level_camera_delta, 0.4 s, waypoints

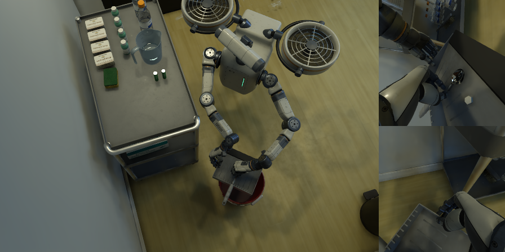R 119 1921 481, 14 81 -58, -92 32 23, 0, tips 15 38 124, 22 52 125, 3 52 125, -12 50 120, -28 51 109. L 231 1925 428, -23 86 -45, 90 1 -44, 0, tips 15 -37 124, 16 -56 125, 6 -44 74, -10 -40 66, -21 -39 60. Camera 2300, -2 93 36, 100 2 0

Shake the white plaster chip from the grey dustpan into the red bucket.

R500499500499501500500t503532484i499490496m501489494r501496498l500500500 L500515499500500500501i500500500m500500500r500500499l500500500
